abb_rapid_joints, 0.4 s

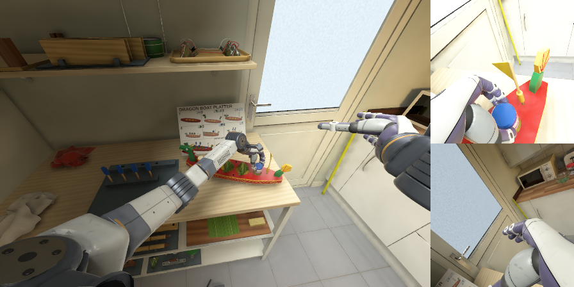R joints 90 48 -69 136 -149 91 -27, 539 -110 489, 71 62 -34, 67 -75 1, 96, tips 15 -12 123, 21 106 124, 4 106 125, -13 107 122, -28 104 102. L joints 52 7 -29 49 48 -60 -2, 726 59 90, -12 -33 -94, -94 35 0, 38, tips 15 -19 124, 23 -71 125, 6 -73 125, -10 -42 56, -21 -42 51. Torso joints 808. Base. Head 24 38. Camera 129 35 672, 72 32 -62, 40 -91 0
T_ROB_R: MoveAbsJ [89.6,48.3,-68.7,136.5,-149.3,91.0,-27.3], vmax, fine, tool0;
T_ROB_R: g_MoveTo 96.0;
T_ROB_R: Set_thumb [14.9,-12.0,123.1];
T_ROB_R: Set_index [21.1,105.6,124.2];
T_ROB_R: Set_middle [3.9,106.3,125.3];
T_ROB_R: Set_ring [-12.5,106.7,121.6];
T_ROB_R: Set_little [-28.1,104.4,102.2];
T_ROB_L: MoveAbsJ [52.2,6.8,-29.1,49.1,48.4,-59.6,-1.9], vmax, fine, tool0;
T_ROB_L: g_MoveTo 37.7;
T_ROB_L: Set_thumb [15.2,-19.3,124.4];
T_ROB_L: Set_index [23.4,-71.2,125.4];
T_ROB_L: Set_middle [6.2,-72.7,125.1];
T_ROB_L: Set_ring [-10.3,-42.2,56.1];
T_ROB_L: Set_little [-21.5,-41.6,51.1];
Set_torso [807.8];
Set_base [0.0,0.0,0.0];
Set_head [23.9,38.0];

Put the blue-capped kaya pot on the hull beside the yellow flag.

T_ROB_L: MoveAbsJ [51.9,6.4,-29.7,48.3,47.2,-58.3,-2.0], vmax, fine, tool0;
T_ROB_L: g_MoveTo 22.9;
T_ROB_L: Set_thumb [15.4,-31.0,122.6];
T_ROB_L: Set_index [23.4,-67.0,124.5];
T_ROB_L: Set_middle [6.2,-67.7,123.8];
T_ROB_L: Set_ring [-10.6,-42.5,55.7];
T_ROB_L: Set_little [-21.0,-40.9,51.4];
Set_base [0.1,0.1,0.0];
